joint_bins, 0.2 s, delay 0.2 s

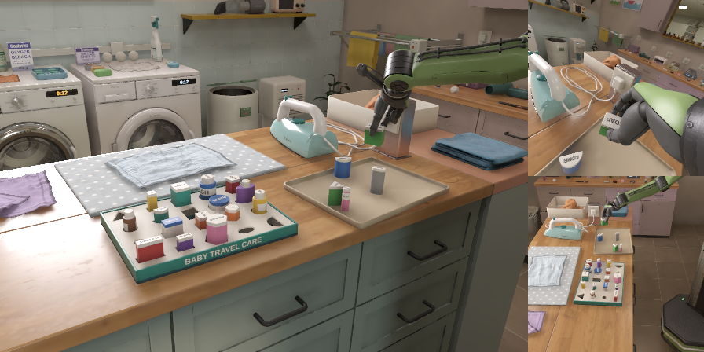R joints 2 46 72 -69 112, 410 -634 132, 29 -17 -94, -28 -96 9, 24, tips 15 27 124, 24 65 125, 6 66 125, -10 41 57. Torso joints 928. Base. Camera 384 521 467, 24 -89 -39, -96 -27 2

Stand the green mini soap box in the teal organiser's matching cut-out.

134 125 126 109 145 24 128 128 128 128 128 128 128 128 128 127 129 127 128 128 128 128
